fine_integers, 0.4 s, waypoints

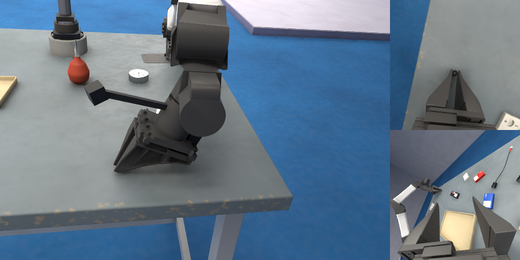R 295 -376 131, 79 56 -25, 30 -70 -65, 75. L 543 98 14, -2 -43 -90, -100 4 1, 13. Camera 965 72 361, -79 27 -55, 26 96 10
29506,-37554,13095,-20109,1113,-12162,7500,54305,9807,1394,19359,-20017,4248,1287

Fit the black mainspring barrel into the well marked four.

29505,-37568,13093,-20109,1118,-12163,7500,48848,12997,4521,19464,-20135,4367,1195
